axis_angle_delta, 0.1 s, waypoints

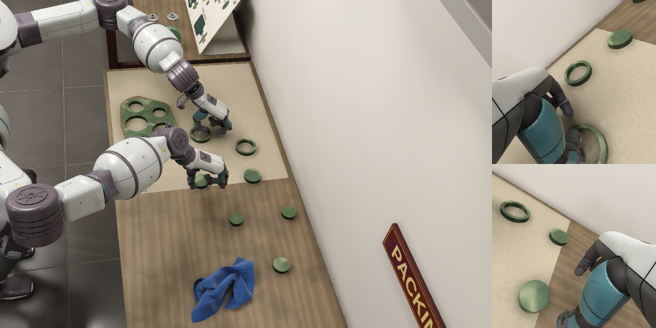R 785 -356 56, 2 -1 -100, 99 -14 3, 47, tips 22 12 153, 21 105 155, 9 54 93. L 849 -97 19, -5 0 -100, -97 23 5, 13, tips 24 -35 133, 26 -82 135, 9 -54 93. Base. Camera 490 -1455 1456, 23 62 -75, 97 -24 10

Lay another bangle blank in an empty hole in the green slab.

right position: 2.7 -4.7 -0.2; rotation: -0.25 -0.94 0.22 4.3; gripper: 4.8; thumb: 0.1 0.1 -0.1; index: 0.0 0.0 0.0; middle: 0.0 0.0 -0.1
left position: 0.0 0.0 0.0; rotation: -0.37 -0.80 -0.47 0.1; thumb: 0.0 0.0 0.0; index: -0.1 0.0 0.0; middle: 0.0 0.0 -0.1
base: 0.0 0.0 0.0
